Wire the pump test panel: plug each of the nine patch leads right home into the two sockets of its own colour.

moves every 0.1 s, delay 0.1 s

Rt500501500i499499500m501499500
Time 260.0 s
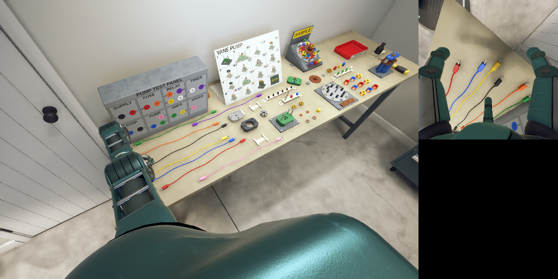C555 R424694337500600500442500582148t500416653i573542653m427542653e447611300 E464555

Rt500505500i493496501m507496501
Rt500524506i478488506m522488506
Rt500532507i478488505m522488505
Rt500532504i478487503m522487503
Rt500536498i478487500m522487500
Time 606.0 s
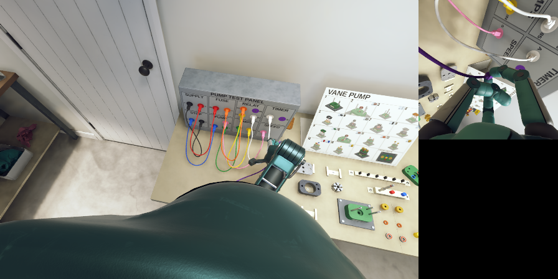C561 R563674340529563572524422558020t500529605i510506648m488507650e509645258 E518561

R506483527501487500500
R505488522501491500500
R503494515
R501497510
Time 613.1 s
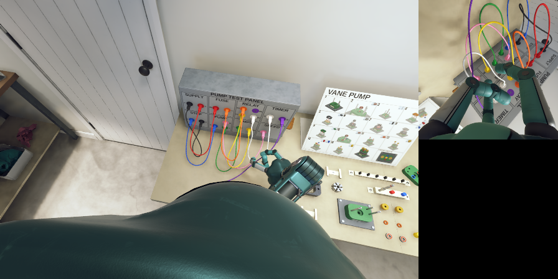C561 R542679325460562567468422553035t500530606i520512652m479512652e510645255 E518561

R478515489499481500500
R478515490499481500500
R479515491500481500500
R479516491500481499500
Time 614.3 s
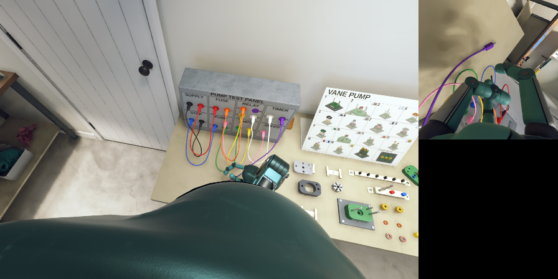C561 R512698313425564516438423513035t500530607i520512652m479512652e505646253 E518561

R475514495500483500500
R479514497500486500500
R484513498500490500500
R491511499500494499500
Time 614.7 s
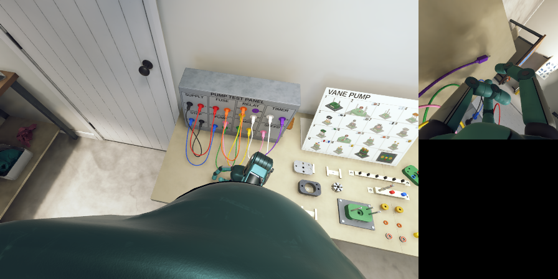C561 R502704311423564499436423499035t500530606i520512652m479512652e503646254 E518561

R496509499500497500500
R499506499
R500504500
hold
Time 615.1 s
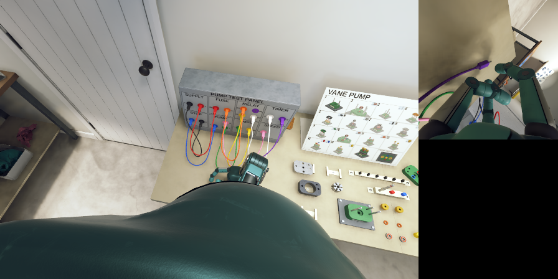C561 R500707311423564495436423496035t500530607i520512652m479512652e503646255 E518561

hold
hold
R500502500500499499500
R499505500501498499500
R498508501
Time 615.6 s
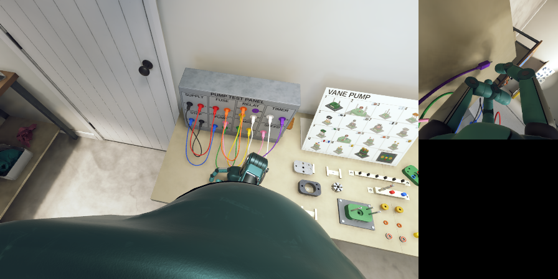C561 R500708311424564495436423496035t500530606i520512652m479512652e503646255 E518561

R498511501500498500500
R499512501
R500511501
R500508500
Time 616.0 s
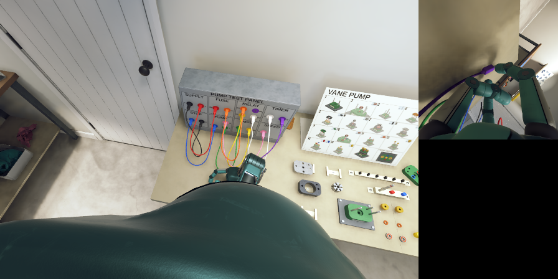C561 R500712311424565493436424494035t500530606i520512652m479512652e504646256 E518561

R500505500
hold
hold
hold
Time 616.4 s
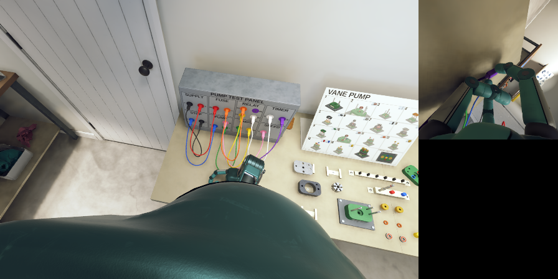C561 R500715311424565493436424494035t500530606i520512652m479512652e504646257 E518561

hold
Ri492495500m508495500
Ri483490492m517490492
Ri482489490m518489490
Ri482490488m518490488
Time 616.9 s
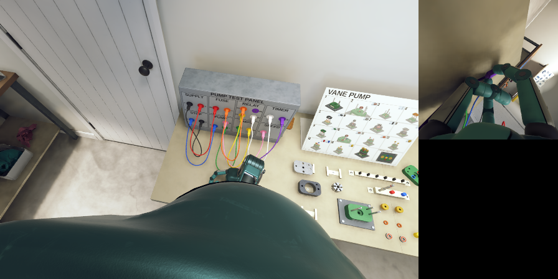C561 R500715311424565493436424494024t500530606i514508651m486508651e504646257 E518561

Ri483490488m517490488
Rm517490488
hold
hold
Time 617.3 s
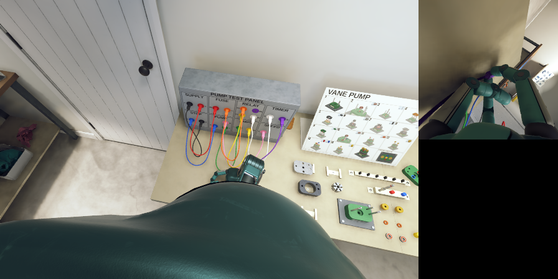C561 R500715311424565493436424494021t500530607i512507650m489506648e504646257 E518561

hold
R501497500
R502492500500501500500
R505487500500504500500
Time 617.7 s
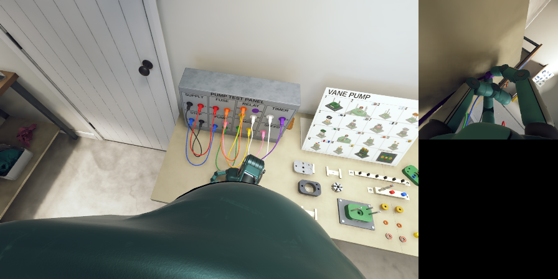C561 R500714311424565493436424494021t500530607i512507650m490506648e504646257 E518561

R509484501500507501500
R516482501500511501500
R521481502500515501500
R524481503500517501500
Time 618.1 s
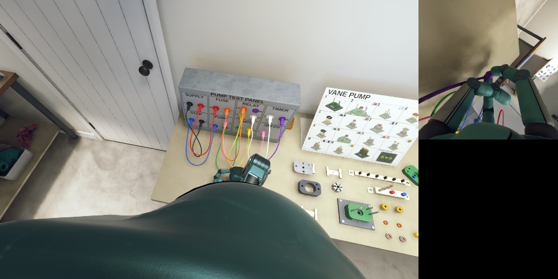C561 R504708312423564501436423500021t500530606i512507650m490506648e504646255 E518561

R525482503500518501500
R526483503500519501500
R526483502500519502500
R526483503500519501500
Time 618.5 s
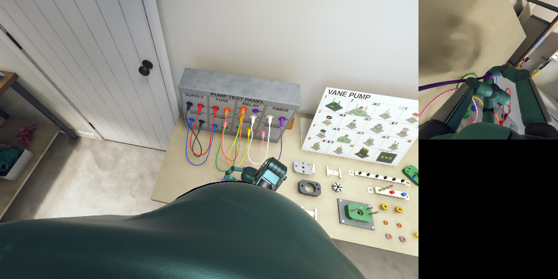C561 R514700313425563521439423516021t500530606i512507650m490506648e505646253 E518561

R525483503500519501500
R522483504501519501500
R520483505501519501500
R517483505500519501500
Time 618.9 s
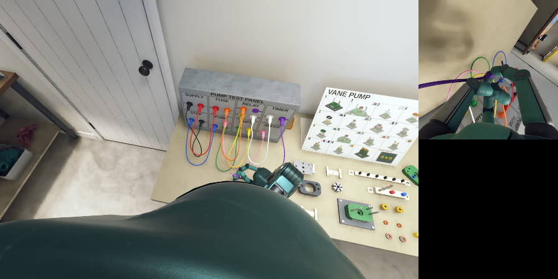C561 R524693315433562541447421532021t500530606i512507650m490506648e506646252 E518561

R515483506500519501500
R513483507500519501500
R512483508501520500500
R511483509501520500500
